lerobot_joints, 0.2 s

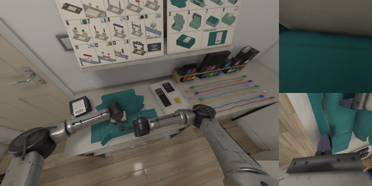R joints 57 28 -85 122 45 -96 -1, 398 -52 58, 26 1 -97, 96 2 26, 0. L joints 70 24 -96 96 70 -78 72, 484 59 15, 0 0 -100, -5 -100 0, 70. Torso joints 389. Base. Head -14 54. Camera 232 -17 669, 57 -14 -81, -24 -97 0
{"right_j1.pos": 57.5, "right_j2.pos": 27.6, "right_j3.pos": -84.5, "right_j4.pos": 122.2, "right_j5.pos": 45.1, "right_j6.pos": -96.2, "right_j7.pos": -1.4, "right_grip.pos": 0, "left_j1.pos": 70.1, "left_j2.pos": 23.9, "left_j3.pos": -96.0, "left_j4.pos": 96.0, "left_j5.pos": 70.1, "left_j6.pos": -78.3, "left_j7.pos": 72.0, "left_grip.pos": 75, "t1.pos": 389.1, "forward.pos": 0.0, "left.pos": 0.0, "turn_left.pos": 0.0, "pan.pos": -13.9, "tilt.pos": 54.1}

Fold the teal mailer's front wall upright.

{"right_j1.pos": 55.7, "right_j2.pos": 28.8, "right_j3.pos": -85.1, "right_j4.pos": 129.3, "right_j5.pos": 44.1, "right_j6.pos": -99.9, "right_j7.pos": 4.0, "right_grip.pos": 0, "left_j1.pos": 69.3, "left_j2.pos": 23.8, "left_j3.pos": -96.5, "left_j4.pos": 95.8, "left_j5.pos": 69.5, "left_j6.pos": -77.5, "left_j7.pos": 71.7, "left_grip.pos": 75, "t1.pos": 388.6, "forward.pos": 0.0, "left.pos": 0.0, "turn_left.pos": 0.0, "pan.pos": -13.9, "tilt.pos": 54.1}
